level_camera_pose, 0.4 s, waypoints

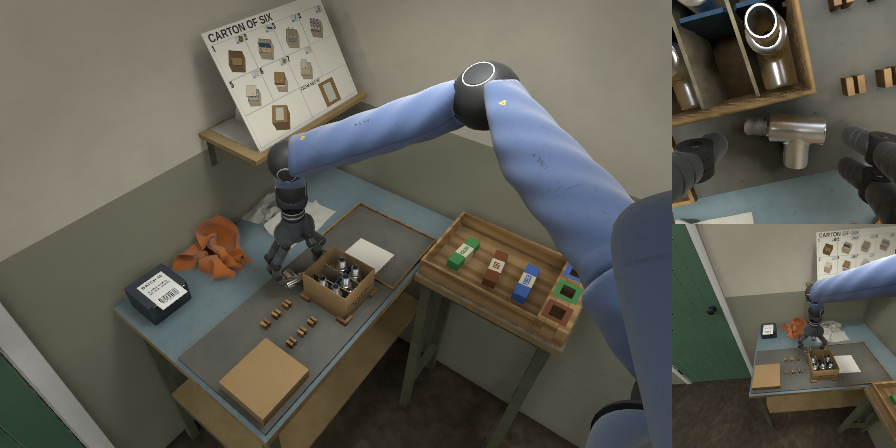R -107 909 849, 0 100 0, -82 0 -57, 99, tips 0 -61 177, 15 60 178, -15 60 178. Base. Camera 988, 0 67 75, 100 0 0
R473727462500600500418500443099t500500500i500500500m500500500 B500500500

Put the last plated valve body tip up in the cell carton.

R474738461500600500418500443100
